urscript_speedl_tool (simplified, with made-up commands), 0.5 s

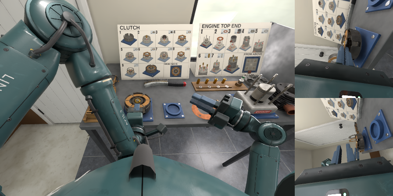R 171 298 285, -78 -1 62, -1 100 0, 16. L -41 357 294, -3 23 97, 1 97 -23, 3. Base. Camera 434, 0 72 70, 100 0 0

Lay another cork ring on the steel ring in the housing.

right: speedl(in_tool([0.000, 0.000, 0.000, 0.00, 0.00, 0.00]), a=5)
right: rq_move(219)
left: speedl(in_tool([0.000, 0.002, 0.001, 0.00, 0.00, 0.00]), a=5)
left: rq_move(214)
set_base([0.000, 0.000, 0.000])
